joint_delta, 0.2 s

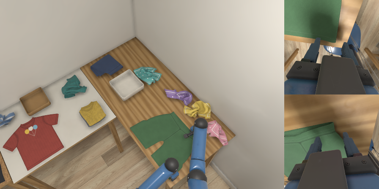R joints 10 33 62 0 -95 44, 618 -314 857, 0 0 -100, -81 -59 0, 60. L joints -49 17 86 0 -103 -5, 383 -134 856, 0 0 -100, -81 -58 0, 60. Torso joints 713. Base. Camera 32 -41 2378, 52 5 -85, 1 -100 -5

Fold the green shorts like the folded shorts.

R501503484500513504490 L500501487500512500490 B500500500
